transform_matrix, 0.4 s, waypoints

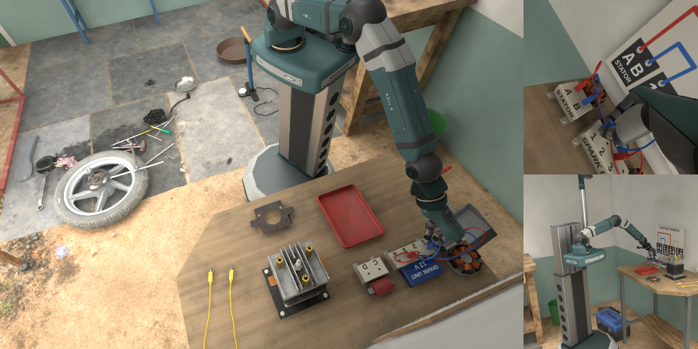R 265 713 877, 15 6 -99, 12 99 8, 0, tips 14 36 124, 16 56 125, 7 45 63. Base. Camera 760 624 1631, -38 -43 -82, -71 71 -5
matrix: -0.981 0.118 0.151 0.265 0.128 0.990 0.057 0.713 -0.143 0.076 -0.987 0.877; gripper: 0.000; thumb: 0.014 0.036 0.124; index: 0.016 0.056 0.125; middle: 0.007 0.045 0.063
base: 0.000 0.000 0.000

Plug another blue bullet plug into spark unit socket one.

matrix: -0.981 0.118 0.151 0.263 0.128 0.990 0.058 0.710 -0.143 0.076 -0.987 0.865; thumb: 0.019 0.066 0.111; index: 0.022 0.027 0.110
